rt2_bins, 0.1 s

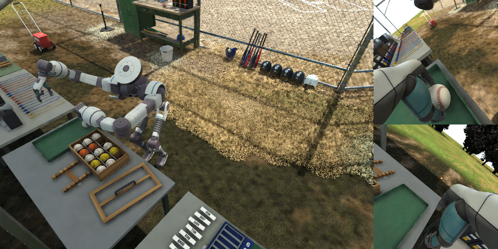R 530 -594 339, 1 1 -100, 99 -16 0, 50, tips 21 10 153, 21 106 155, 9 54 93. L 441 -378 59, 1 0 -100, 43 91 0, 42, tips 22 -14 153, 21 -101 154, 9 -54 83. Base. Camera 1503 1026 1355, -69 -27 -67, -35 94 -1

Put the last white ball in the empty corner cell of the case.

0 128 128 128 128 128 128 148 128 128 128 128 128 128 128 128 128 128 128 140 128 128 128 196 128 128 128 128 128 128 128 127 127 128 128 128
